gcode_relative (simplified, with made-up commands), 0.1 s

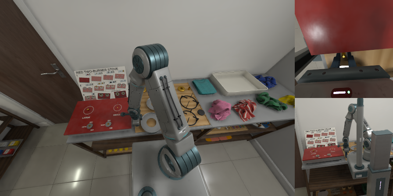R 342 196 22, 0 0 -100, 100 1 0, 22. Base. Camera 0 143 759, 63 -6 -78, -9 -100 0

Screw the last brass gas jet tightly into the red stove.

G91 G1 X0.0 Y0.0 Z0.0 A0.0 B0.0 C0.0 S0.0
